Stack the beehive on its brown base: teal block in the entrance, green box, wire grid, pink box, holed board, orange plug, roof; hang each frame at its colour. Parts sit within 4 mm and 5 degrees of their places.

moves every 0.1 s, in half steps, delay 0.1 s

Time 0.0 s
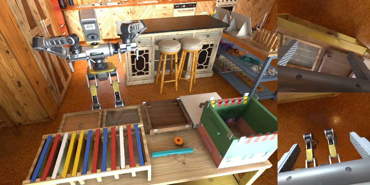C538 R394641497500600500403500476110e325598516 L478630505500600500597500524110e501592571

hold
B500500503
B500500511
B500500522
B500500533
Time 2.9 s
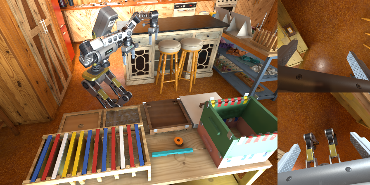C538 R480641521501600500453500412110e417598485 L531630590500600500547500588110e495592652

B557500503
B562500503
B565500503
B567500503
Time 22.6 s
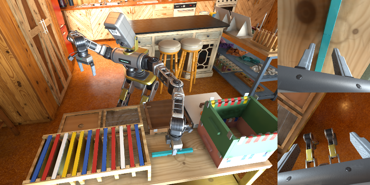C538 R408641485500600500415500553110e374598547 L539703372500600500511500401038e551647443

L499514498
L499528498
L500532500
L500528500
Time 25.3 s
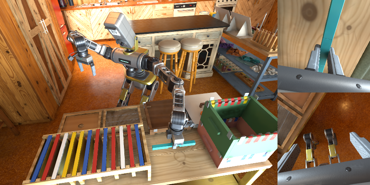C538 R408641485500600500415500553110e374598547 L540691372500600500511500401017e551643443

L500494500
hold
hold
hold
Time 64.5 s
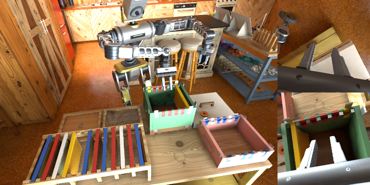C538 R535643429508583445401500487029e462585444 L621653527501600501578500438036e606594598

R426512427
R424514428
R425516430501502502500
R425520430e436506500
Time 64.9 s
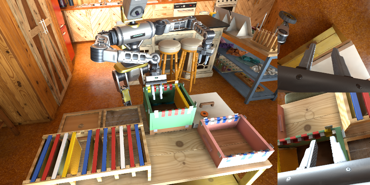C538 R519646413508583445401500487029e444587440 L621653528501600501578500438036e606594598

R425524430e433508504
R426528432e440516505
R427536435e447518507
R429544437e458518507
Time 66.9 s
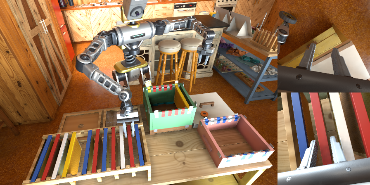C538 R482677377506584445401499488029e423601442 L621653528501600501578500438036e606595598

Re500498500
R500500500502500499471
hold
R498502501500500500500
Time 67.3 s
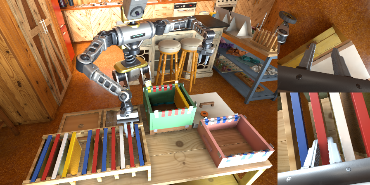C538 R482677377507584446401500488017e423601442 L621653527501600501578500438036e606594598

hold
R500498500
R500482500
R500458500
R502428499
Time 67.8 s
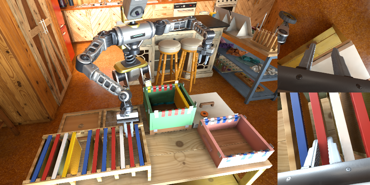C538 R482675377507584446401500488018e422599442 L621653527501600501578500438036e606595597

R500406500
R500394500e481452507
R500394500e485454506
R503396501e489458506
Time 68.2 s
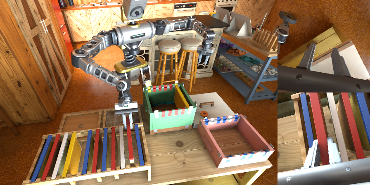C538 R482654378507584446401500488018e418590443 L621653528501600501578500438036e606594598

R509398507e494458507
R526410524
R545424545
R556440560
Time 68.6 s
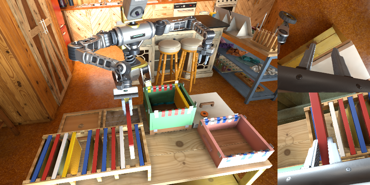C538 R484636380507584446401500488018e417584444 L621653528501600501578500438036e606595597

R566452567
R569464570
R570470572e547470495
R570476574
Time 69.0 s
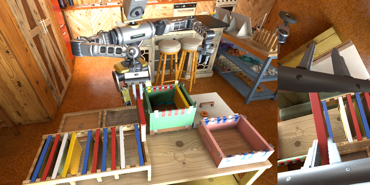C538 R497625395506584446401500488018e424578443 L621653528501600501578500438036e606595598

R570480574
R572488573
R572490573
R573494575e575480506
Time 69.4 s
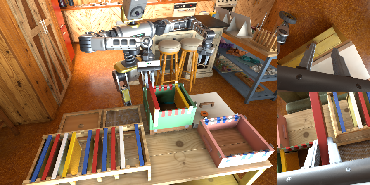C538 R512621411506584446401500488018e437574443 L621653527501600501578500438036e606594597

R573498575
R575500575
R575502575
R575504575
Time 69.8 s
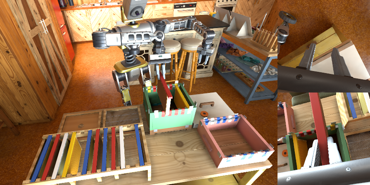C538 R528620428506584446401500488018e454571445 L621653528501600501578500438036e606594597

R572506573e581496529
R570510572e579496535
R566508567e575502536
R552508553e559504532
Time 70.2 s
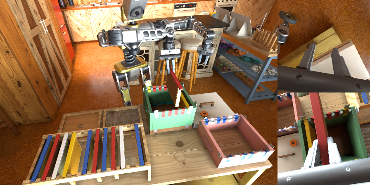C538 R546622446506584446401500488018e476571454 L621653528501600501578500438036e606594597

R535506536
R517502517
hold
hold
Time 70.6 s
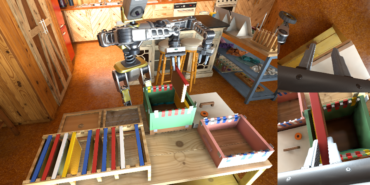C538 R552623453506584446401500488018e481571457 L621653528501600501578500438036e606595597

hold
hold
R498516501497500499500
R498536501
R498560501
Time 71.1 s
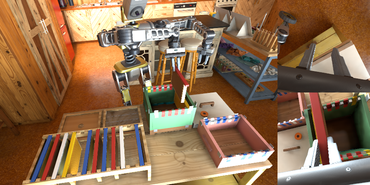C538 R552626453507583445401500488018e481572456 L621653528501600501578500438036e606594598

R500578500
R500590500e511544496
R500594500e512546498
R501590502e513544501
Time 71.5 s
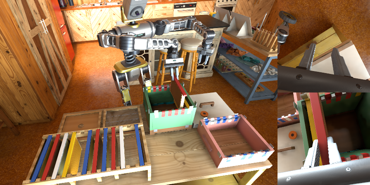C538 R552643453507583445401500488018e483580455 L621653527501600501578500438036e606594598

R501582502e512540504
R498562501
R498542501
R500520500
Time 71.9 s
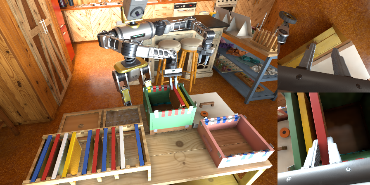C538 R552659453507583445401500488018e485589456 L621653528501600501578500438036e606595598

hold
hold
R500502500496500500500
R500506500494500500500
R501512502
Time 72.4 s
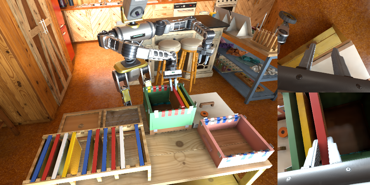C538 R552661453507583444401500488018e486591456 L621653528501600501578500438036e606595598

R499516503
R499518503502500499500
R500520500506500500510
R500514500506500500506
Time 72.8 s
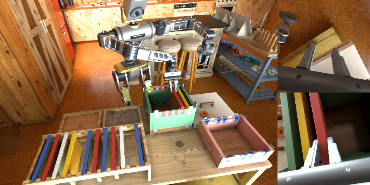C538 R552665453507582444401500488018e487593456 L621653527501600501578500438036e606595598

hold
hold
R500496500
R500478500
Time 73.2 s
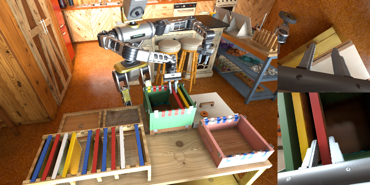C538 R552666453507584446401501488024e486594456 L621653528501600501578500438036e606595598

R500454500500500500505
R497428499e490452495
R491412493
R469420473
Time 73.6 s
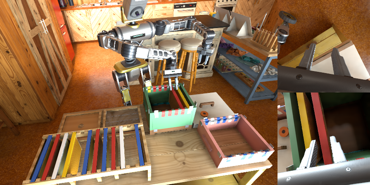C538 R551657453507584446401501488029e485588455 L621653527501600501578500438036e606595598

R441442451
R423466437
R415484433e410482463
R413500432e408488470
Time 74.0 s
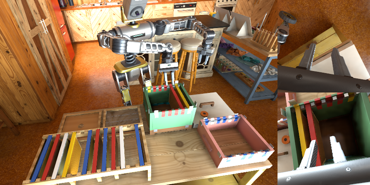C538 R540643444508584446401501487029e471580448 L621653527501600501578500438036e606595597

R415506431e408496477
R415510431e410504482
R415512431e408506487
R415518431e412510494
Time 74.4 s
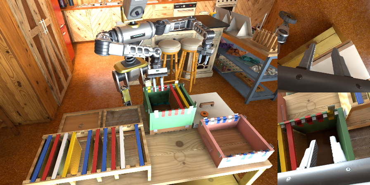C538 R522644428507584446401501487029e450579442 L621653527501600501578500438036e606594598

R417522431e415512500
R418524430
R417528433
R417532433
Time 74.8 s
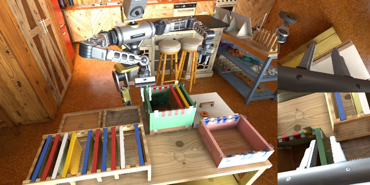C538 R504649413507584446401501487029e431582441 L621653528501600501578500438036e606594598

R421534431e443516513
R421536431
R421536431
R420538434
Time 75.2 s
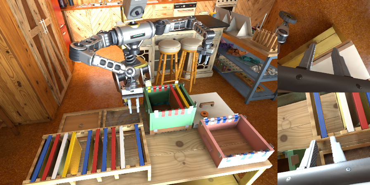C538 R487656398507584446401501487029e417586444 L621653528501600501578500438036e606594598

R422536433e470516511
R422536435e474510512
R428534437498500501500
R443526451
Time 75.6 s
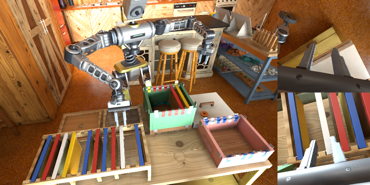C538 R470664383507584446401500488029e409590447 L621653528501600501578500438036e606595598

R461518465
R481508484
R494502496
hold
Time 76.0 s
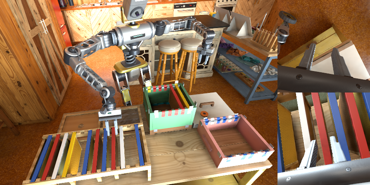C538 R460669375507584446401500487029e407592448 L621653528501600501578500438036e606595598

hold
R502518499
R502536499
R502542499
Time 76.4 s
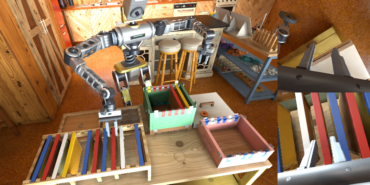C538 R461671375507584446401500487029e408593447 L621653528501600501578500438036e606595598

R502536499
R503522501
hold
R500500500
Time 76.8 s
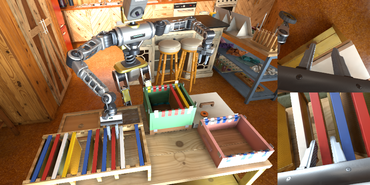C538 R461677375507584445401500488029e410596446 L621653528501600501578500438036e606595598

R500500500500500500471
hold
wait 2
R500496500
R500478500
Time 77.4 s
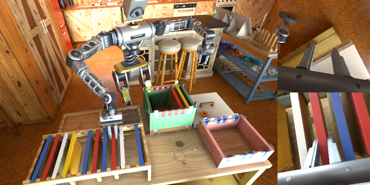C538 R461678375507584445401500488018e410596446 L621653528501600501578500438036e606595598

R500454500e489476504
R500424500e484464508
R500402500e477462513
R500392500e476464515
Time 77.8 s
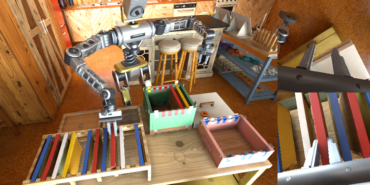C538 R461668375507584446401500488018e408592447 L621653527501600501578500438036e606594597

R502388499e481466513
R508390504e487468511
R516400513e493468509
R536416534e505468502
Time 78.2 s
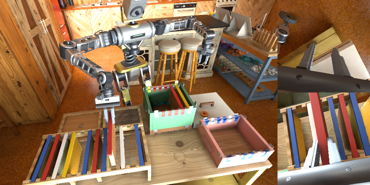C538 R462644375507584446401500487018e403584450 L621653527501600501578500438036e606594597

R560434552e513468500
R573454565
R577466569
R578474571
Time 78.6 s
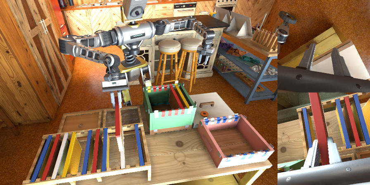C538 R473630386507584446401500488018e406578450 L621653528501600501578500438036e606595597

R580478573
R582484572e555470486
R582484572e563468487
R580484573e568474488
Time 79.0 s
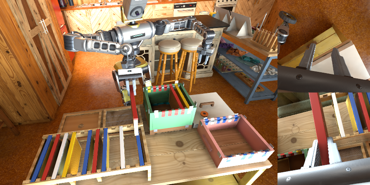C538 R492625404506584446401500488018e420571447 L621653527501600501578500438036e606594597

R581486574e576474491
R581490574e579476494
R580490573e583478499
R580492573e587482504
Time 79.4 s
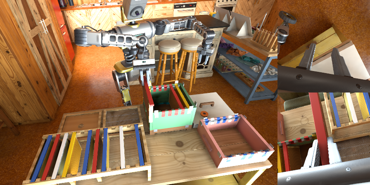C538 R507622418506584445401500488018e432566445 L621653527501600501578500438036e606594597

R581494574e591484509
R581498574e593488515
R581504574e595492520
R580506573e595498525
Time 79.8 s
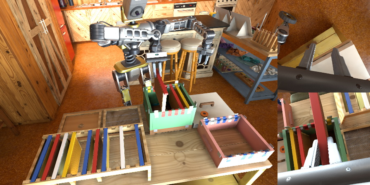C538 R524621435506584446401500488018e452563448 L621653528501600501578500438036e606594597

R576508568e588502529
R560508552e567504526
R539506537e546504519
R519502516
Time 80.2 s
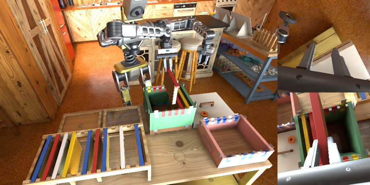C538 R540623449506584446401500488018e470563454 L621653528501600501578500438036e606595597

R506500504
hold
hold
R498516501
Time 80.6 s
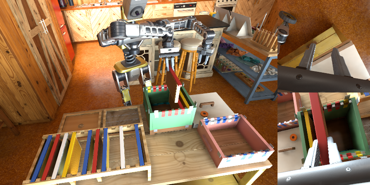C538 R543623452507584446401500488018e473564455 L621653527501600501578500438036e606594597

R496536501
R498560501
R500578500499500498500
R498590501e517542494
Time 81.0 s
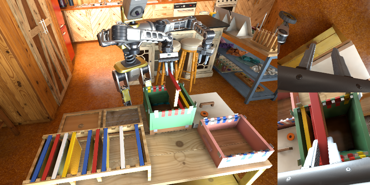C538 R542633452507584446401500488018e474567454 L621653528501600501578500438036e606594597

R498594501e520544497
R500590500e521546499
R500584500e519546499
R500564500e515536501
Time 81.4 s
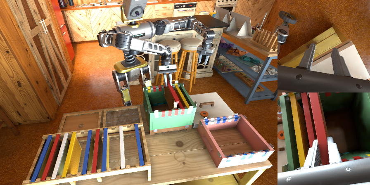C538 R542653452507584446401501488018e478577453 L621653528501600501578500438036e606594598

R500542500
R498518501
hold
R500498500
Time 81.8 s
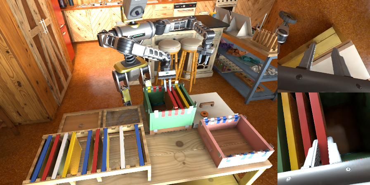C538 R542661452507584446401501488018e480583453 L621653528501600501578500438036e606594598

hold
hold
R502504499496502500500
R504510499491502499500
R503514503494500500500
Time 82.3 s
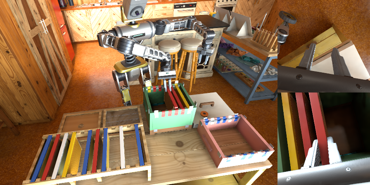C538 R542662452507583444401501488018e481583453 L621653528501600501578500438036e606594597

R500516504
R499518503503500501500
R500520500507500502510
R500514500506500500506
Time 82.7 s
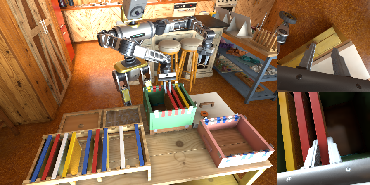C538 R542666452507583444401500488018e482586454 L621653527501600501578500438036e606594597

hold
hold
R500498500
R500480500
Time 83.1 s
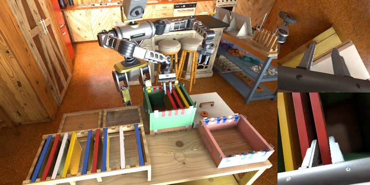C538 R543667452507584446401501488024e482587453 L621653528501600501578500438036e606594598

R500456500498500501505
R497428499e487452500
R493410494e476438498
R470418477
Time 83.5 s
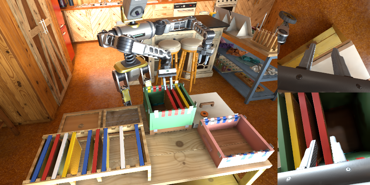C538 R542655452507583445401500488029e480581453 L621653528501600501578500438036e606594597

R446442458
R426468444
R417488437
R414502434e403494474
